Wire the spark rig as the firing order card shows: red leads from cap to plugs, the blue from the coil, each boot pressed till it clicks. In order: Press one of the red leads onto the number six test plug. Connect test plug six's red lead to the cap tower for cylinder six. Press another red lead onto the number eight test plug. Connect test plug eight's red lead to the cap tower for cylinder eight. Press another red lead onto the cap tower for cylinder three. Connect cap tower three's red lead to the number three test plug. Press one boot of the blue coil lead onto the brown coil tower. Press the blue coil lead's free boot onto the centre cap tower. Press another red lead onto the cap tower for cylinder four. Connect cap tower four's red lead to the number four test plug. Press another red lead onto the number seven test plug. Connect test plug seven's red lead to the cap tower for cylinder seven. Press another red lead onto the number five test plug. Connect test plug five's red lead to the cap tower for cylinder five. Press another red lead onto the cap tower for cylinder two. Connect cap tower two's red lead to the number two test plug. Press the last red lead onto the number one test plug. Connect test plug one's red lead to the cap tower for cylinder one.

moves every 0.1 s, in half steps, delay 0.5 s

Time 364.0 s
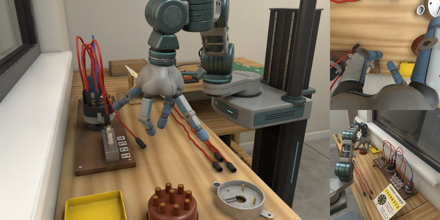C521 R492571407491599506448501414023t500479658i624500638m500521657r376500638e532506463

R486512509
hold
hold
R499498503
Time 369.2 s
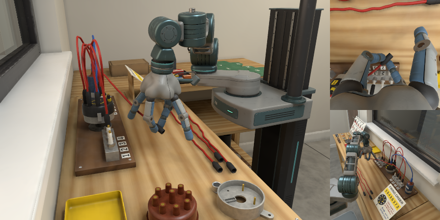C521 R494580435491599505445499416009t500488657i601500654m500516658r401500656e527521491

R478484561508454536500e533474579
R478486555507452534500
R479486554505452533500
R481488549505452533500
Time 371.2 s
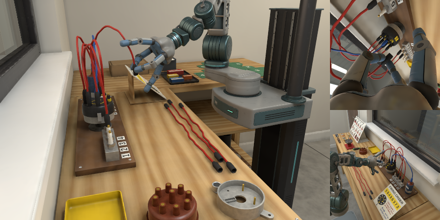C521 R471552495422543454554509416009t500489657i599500656m500516658r402500656e556483570

R438522472
R441520473
R453518476
R465514481
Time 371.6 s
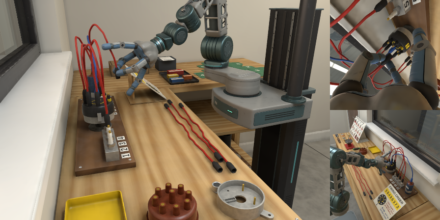C521 R455556493422542454554509416009t500489657i599500656m500516658r402500656e549484562

R480506492
R494502496
hold
hold
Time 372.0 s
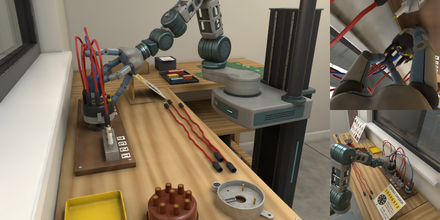C521 R442560487422542454554509416009t500489657i599500656m500516658r402500656e537487554

hold
hold
R497504499504500494500
R496510500506500488500
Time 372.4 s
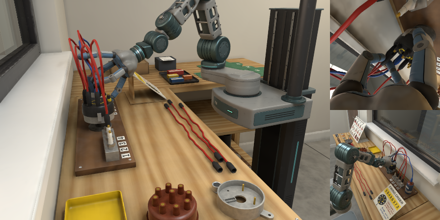C521 R439561485422542454554509416009t500489657i599500656m500516658r402500656e533488550

R497512499505500491500
R500512500
R500512500
R500514500
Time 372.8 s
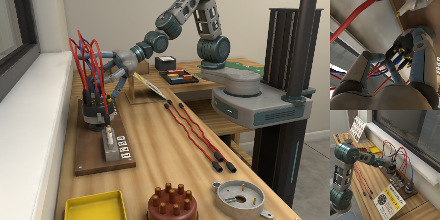C521 R439562485422542454554509416009t500489657i599500656m500516658r402500656e533488550

R502512499
R502510499
R502510499
R503510501
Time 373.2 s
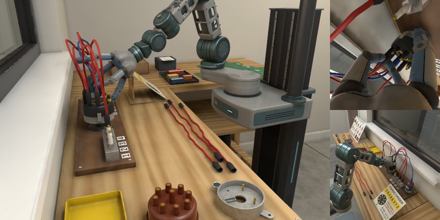C521 R439564485424547455554508416009t500489657i599500656m500516658r401500655e532488550

hold
hold
hold
R500512500t500517490m500472483r501500500
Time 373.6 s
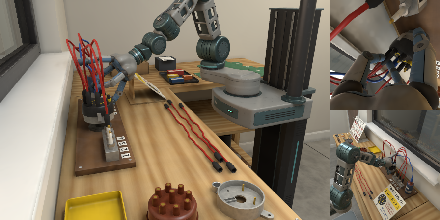C521 R439566485424547455554508416009t500489657i599500656m500516658r400500655e531489549

R502520499t500526482i501500499m500460470
R503526501t500530478m500456463
R503530501i499500500m500455463r503500502
R503532501r504500502
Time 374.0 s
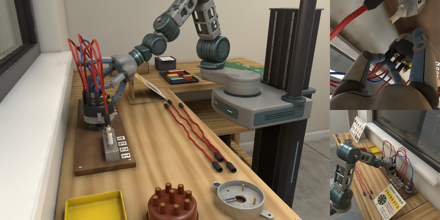C521 R439567485424547455554508416009t500489657i599500656m500516658r400500655e531489549

R503536501
R500536500
R502534499
hold
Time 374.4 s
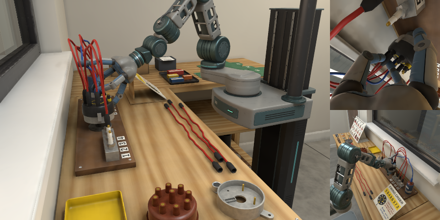C521 R439568485423545455554508416008t500489656i599500655m500516658r398500653e530490548

hold
R500518500503500496500
R500504500499500498500m500456464
R500502500t500521486i506500497m500465475r498500499
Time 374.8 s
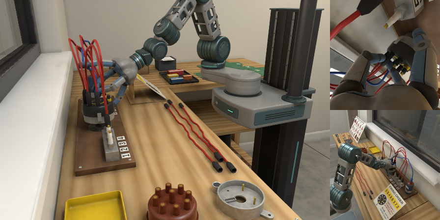C521 R439569486423544454554508416008t500489656i598500655m500516658r398500653e529490547

Rt500504496i515500492m500485491r487500492
R501502497t500492501i520500487m500502499r483500489
Rt500491501i515500490m500504500r482500487
Rt500492501i513500490m500505500r485500488
Rt500496501r491500492
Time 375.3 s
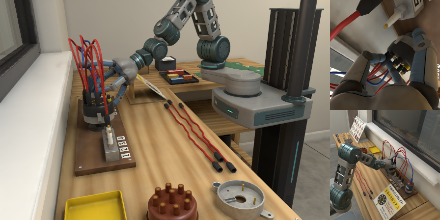C521 R439569486423544454554507416008t500489656i598500655m500516658r398500654e529490547

Rt500500501m500501500r494500494
R498498501t500501500i502500498
Re504506503
Rr498500498
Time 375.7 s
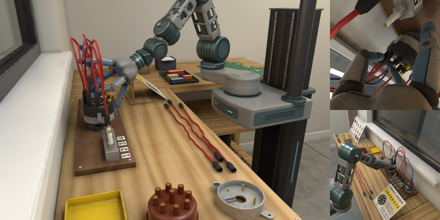C521 R439569485423544454554507416016t500483657i616500645m500517657r382500644e529490547

Rr499500499
hold
Rr500500499
Rr500500499
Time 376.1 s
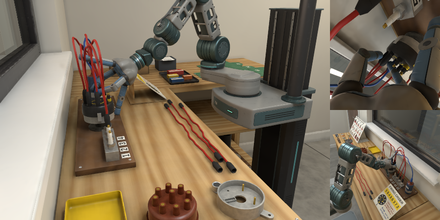C521 R439569485423545454554507416022t500479658i624500638m500520657r375500637e529490547

Rr500500499
R503490501505500496500r499500500
R509480505511500490500r499500499
R519470513515500484500r499500500
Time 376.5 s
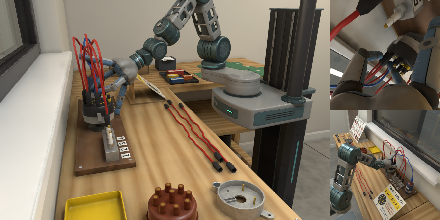C521 R439569485423545454554507416021t500480657i624500638m500520657r374500636e530491548

R531466523518500478500
R545468534523500474500
R558474543526500472500
R568476550528502471500r496500496
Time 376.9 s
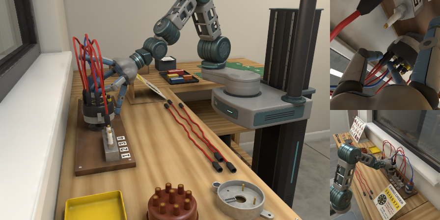C521 R439569486423546455554508416021t500480657i624500638m500520657r376500637e530490548

R572476554527504469500r497500497
R579478560524502471500t500504499i499500501m500494498r501500500
R587480561519500475500t500501500i500500499m500499500r501500501
R593488551513496485500t500504498i499500501m500493497r503500502
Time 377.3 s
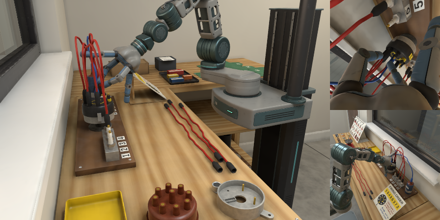C521 R444564489430560461555510417021t500480657i624500638m500520657r378500640e538486555

R597500536505490491500t500499501i501500499m500502501r499500500
R595514514500488491500
R592524498498490487500e529500537
R589530486499496483500t500499500e517498523
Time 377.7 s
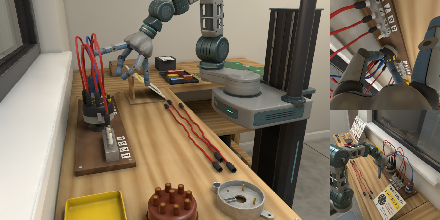C521 R461559502446581477557514419019t500481657i624500638m500519657r375500637e547484563

R588530485498500481500
R583534493495508480500
R573538505493516481500
R544536523491532482500
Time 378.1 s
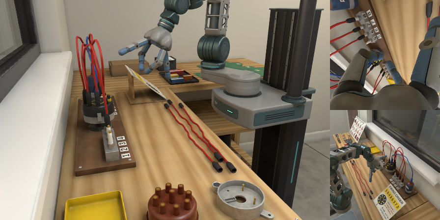C521 R482558510454586478562513423017t500482657i624500638m500517657r376500638e558484576

R513530536491546482500
R496526537494554483500
R492522535494556483500
R491518533495556485500
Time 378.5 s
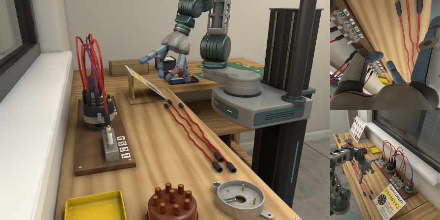C521 R500564507465590476563504422019t500481657i625500638m500519657r376500638e560484581

R492516530495556485500
R493516528495556485500
R492516526495556485500
R493518523496556487500
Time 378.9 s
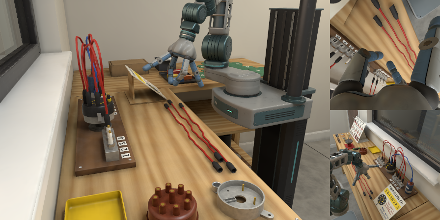C521 R506571513469593480536492407020t500481657i625500638m500519657r376500638e562484582

R492518521496558487500
R494520520497558488500
R496522520497558488500
R496522515497558488500
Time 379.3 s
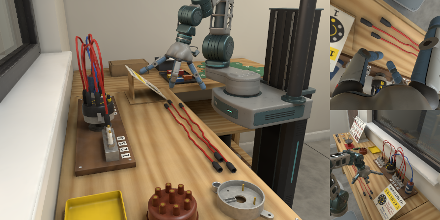C521 R504575520473596488494486401020t500481657i625500638m500519657r376500638e563484579

R495524513498558487500
R496526511499558489500
R497526508499558489500
R497526504500558491500
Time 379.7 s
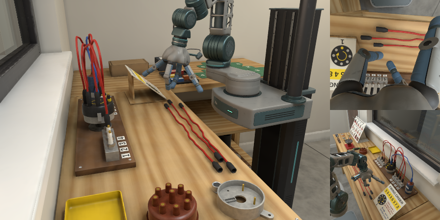C521 R503579525480598495452486413020t500481657i625500638m500519657r376500638e561483575

R497528504502558490500
R498526501502554490500e476510474
R498522501503548492500
R501516502502540495500
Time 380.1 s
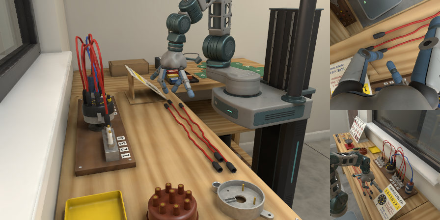C521 R502584528487599501419490442020t500481657i625500638m500519657r376500638e556483570

R497512499501530497500
R499506498501516497500
hold
hold
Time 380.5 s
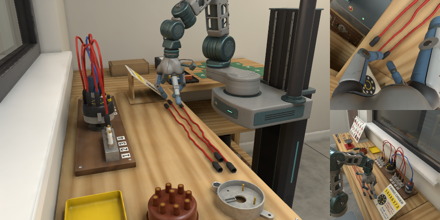C521 R502590529496600505402497481020t500481657i625500638m500519657r376500638e550484564

hold
R492508502501498502500
R484516503499496503500
R483522501
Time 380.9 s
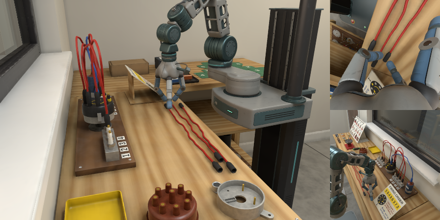C521 R502593529501600507400500503020t500481657i625500638m500519657r376500638e547486562

R487526502500500500500
R491526500
R497524499
R500518500
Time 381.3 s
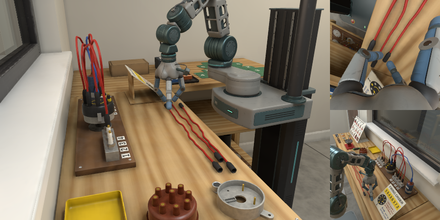C521 R501594529500600507400500503020t500481657i625500638m500519657r376500638e546486561

R501512502
R500506500
Rt500504500m500496500
hold
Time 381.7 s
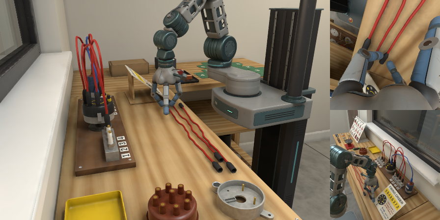C521 R498599530500600507400500502020t500481657i625500638m500519657r376500638e542487559

Rt500504500m500496500
Rm500498500
Rt500504498i498500501m500493497r501500501
Rt500509495i495500504m500485492r505500504
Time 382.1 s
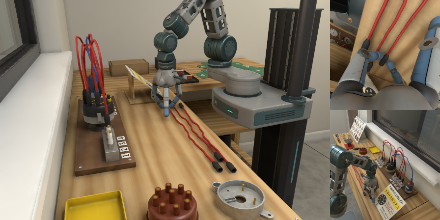C521 R499601530500600507400500502019t500481657i625500638m500519657r376500638e541488558

Rt500513492i493500506m500480488r507500506
Rt500512493i493500505r507500506
Rt500511494i493500505r507500505
Ri493500505m500482490r507500505
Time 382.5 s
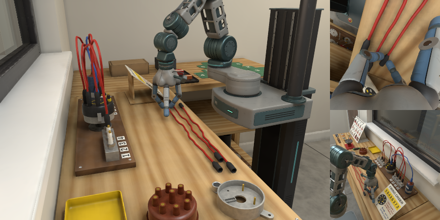C521 R499601530500600507400500502014t500484658i625500638m500516657r376500638e541488558

Ri493500505r507500505
Ri493500505r507500505
Ri493500504r507500505
R503492501i493500504r507500504
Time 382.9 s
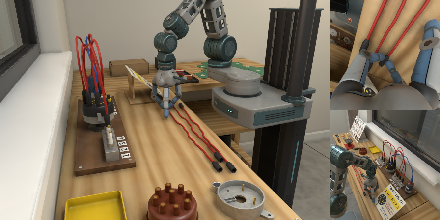C521 R498601530499600507400499502009t500486656i617500644m500514656r383500644e541488558

R503470501i493500504r505500503
R494444496
R487428491500502500500i495500503r504500502
R476430483500514504500i495500502r503500501
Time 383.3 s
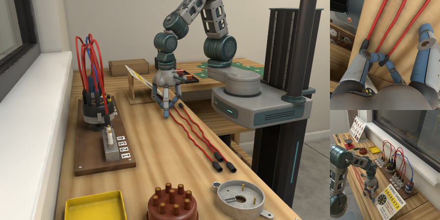C521 R498601530499600507400499502010t500486656i610500649m500514656r390500649e541488558

R469444477500536513500
R469460477500552518500i498500501r503500501
R474470479499558521500
R481478483497556521500
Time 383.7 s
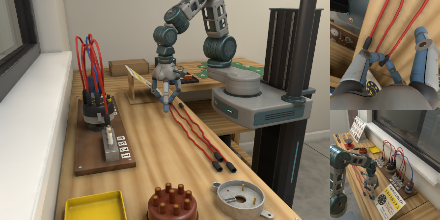C521 R498593529500600507400499502010t500486656i601500654m500514656r397500654e544486560

R482480486495556522500
R482482486495556522500
R485482487493554523500
R485484487490552525500e513504494
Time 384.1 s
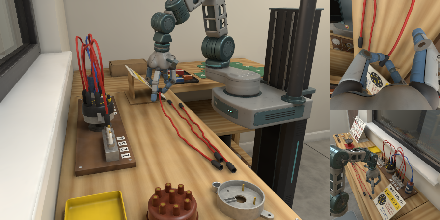C521 R492582525492599507405490530010t500486656i597500656m500514656r401500655e546485562

R486484489488552526500
R486484489486552527500
R484484485483550530500
R485484487482546533500
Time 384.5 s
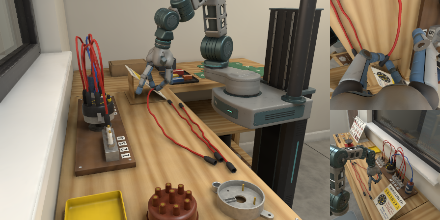C521 R487578522480597510428478566010t500486656i597500656m500514656r402500655e547485561

R488482488480542536500e504496498
R485482487477538540500e498494501
R482482486474532543500e493494499
R482482486473524546500e494496496
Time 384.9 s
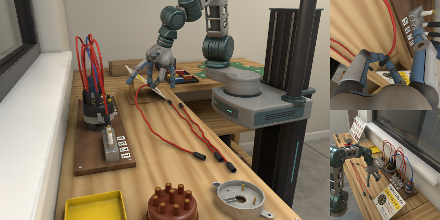C521 R484574519465593511463475590010t500486656i597500656m500514656r402500655e549485560

R481480484473512551500t500510495m500481489r501500501
R477480484474502552500
R473480484476492551500
R462482481480488541500e511510468
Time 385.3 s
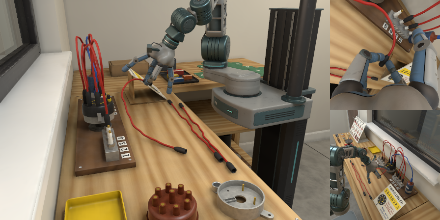C521 R480570517444582511498486599010t500486656i597500656m500514656r402500655e550484559

R446484475485490529500e496512464
R433494476490494516500
R425508478496498506500
R425518483
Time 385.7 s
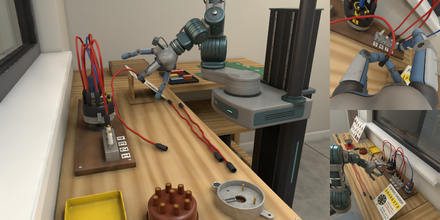C521 R475565513419558501506507600010t500486656i597500656m500514656r402500656e550484557

R429524485
R430526487
R430524489
R439522489
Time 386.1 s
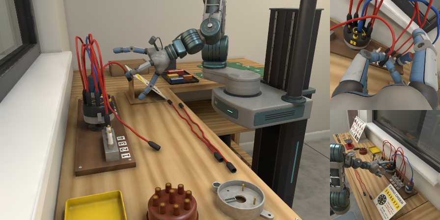C521 R462562508410542491498517599010t500486656i597500656m500514656r403500656e549486550

R451518490
R468510493
R486504498
hold
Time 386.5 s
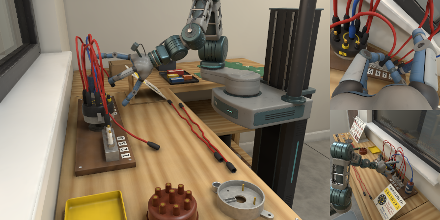C521 R447567505410542492498516599010t500486656i597500656m500514656r403500656e539490542

hold
hold
R500508500
R500516500497500499500
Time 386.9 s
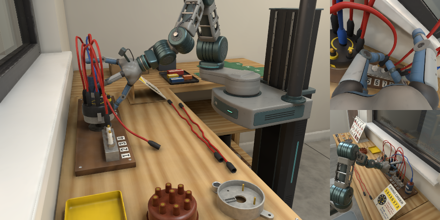C521 R438570503410542492498516599010t500486656i597500656m500514656r403500656e532493538

R500520500
R501518502
R501514502
R501512502
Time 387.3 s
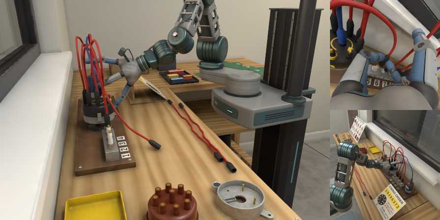C521 R438570503410542491498516599010t500486656i597500656m500514656r403500656e532493538

R500510500
R500508500500500496500
R500504500503502479500
R496502500505502460500
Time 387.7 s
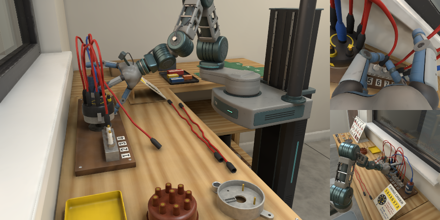C521 R438574503410542491498518598010t500486656i597500656m500514656r403500656e531494536

R495500498505500446500
R495500498506498442500
R495500498505498451500
R496500497502498466500
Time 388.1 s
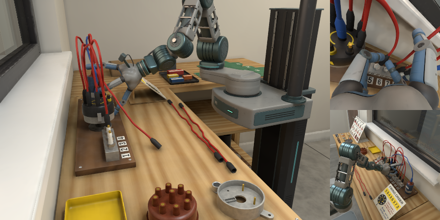C521 R439576504411544491499517598008t500486656i597500656m500513655r403500656e530495535

R501502497499498494500
R504506500499498521500
R509508500497500539500
R511508499495500549500
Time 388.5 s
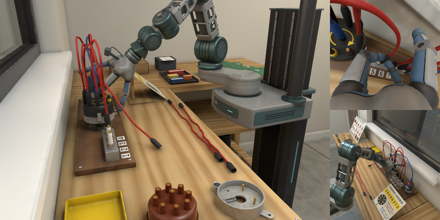C521 R438575504432573494505513599007t500486656i597500656m500512655r403500656e529489543

R509508500496500542500
R506508499497500530500
R502510499499500516500
R502514499
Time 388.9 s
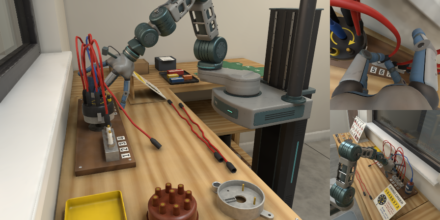C521 R439576504431572493504513599006t500486656i597500656m500511655r403500656e529489544

hold
Rm500485491
hold
hold
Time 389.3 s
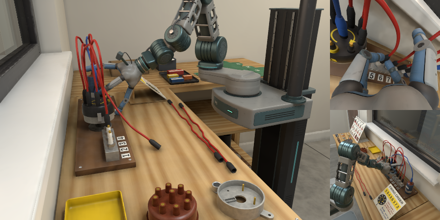C521 R440576504414551492500517599006t500486656i597500656m500511655r403500656e531491538

R496508500505502497500t500505498m500492496r498500499
R495506498507502492500t500501500m500500501r501500500
R495504498510504489500t500498500m500502500r499500500
R495500498513504485500t500498500m500502500r499500500
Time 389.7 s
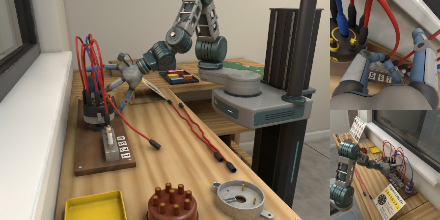C521 R440577504414551491500517599006t500486656i597500656m500511655r406500658e530492537

R492496497514504482500r499500500
R495492498512504483500r501500500
R496492497511504486500t500500499r501500500
R497494499508504489500m500500499
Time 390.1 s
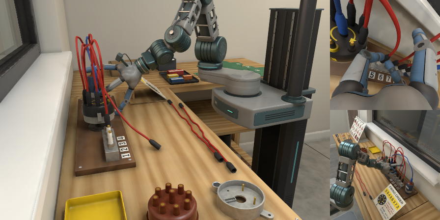C521 R440577503416554494502513599008t500485656i597500656m500512655r406500658e530492537

hold
R500498500501502497500
hold
hold
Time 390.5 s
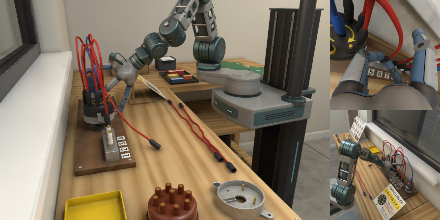C521 R439577503423564502506504600012t500483656i597500656m500514655r406500658e529491537

R498500501
R496500500t500496502i527500482m500501503r470500481
hold
Rm500504502
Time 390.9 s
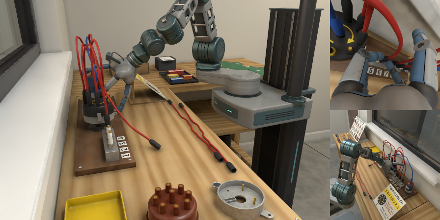C521 R439576503426567505508501600013t500483656i597500656m500515655r406500658e528490536

Rt500512495i505500496m500485492r494500495
Rt500524487i494500505m500468478r502500501
Rt500499501i501500499m500501501r498500498
Rt500509495i499500500m500485491r501500500
Rt500520487i495500504m500470478r505500504
